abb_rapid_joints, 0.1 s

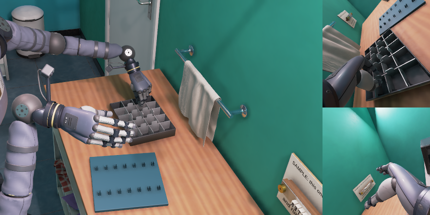R joints 35 44 9 143 22 -94 94, 498 -332 536, 88 35 -34, 45 -85 29, 96, tips 15 -12 123, 21 106 124, 4 106 125, -13 107 122, -28 104 102. L joints 43 47 -40 53 98 -62 -82, 608 401 56, 14 1 -99, -47 88 -5, 9, tips 15 -29 125, 15 -60 126, 7 -44 66, -10 -41 58, -22 -41 52. Torso joints 722. Base. Camera 476 -1192 1227, 11 79 -60, 99 -8 8
T_ROB_R: MoveAbsJ [34.9,43.8,9.1,142.5,22.4,-93.9,93.9], vmax, fine, tool0;
T_ROB_R: g_MoveTo 96.0;
T_ROB_R: Set_thumb [14.9,-12.0,123.1];
T_ROB_R: Set_index [21.1,105.6,124.2];
T_ROB_R: Set_middle [3.9,106.3,125.3];
T_ROB_R: Set_ring [-12.6,106.7,121.6];
T_ROB_R: Set_little [-28.2,104.4,102.2];
T_ROB_L: MoveAbsJ [43.0,46.7,-40.4,53.3,97.6,-62.0,-82.1], vmax, fine, tool0;
T_ROB_L: g_MoveTo 8.5;
T_ROB_L: Set_thumb [14.9,-28.7,124.6];
T_ROB_L: Set_index [15.4,-60.3,126.2];
T_ROB_L: Set_middle [6.6,-44.2,65.6];
T_ROB_L: Set_ring [-10.1,-41.4,57.7];
T_ROB_L: Set_little [-21.9,-40.8,52.4];
Set_torso [722.3];
Set_base [0.0,0.0,0.0];

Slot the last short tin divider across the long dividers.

T_ROB_L: MoveAbsJ [44.2,49.5,-40.7,57.9,97.7,-63.6,-78.1], vmax, fine, tool0;
T_ROB_L: g_MoveTo 38.2;
T_ROB_L: Set_thumb [14.9,-6.9,124.6];
T_ROB_L: Set_index [14.9,-81.7,125.8];
T_ROB_L: Set_middle [6.6,-43.8,70.7];
T_ROB_L: Set_ring [-10.2,-40.1,63.5];
T_ROB_L: Set_little [-21.3,-39.9,55.8];
Set_base [0.1,0.0,0.0];
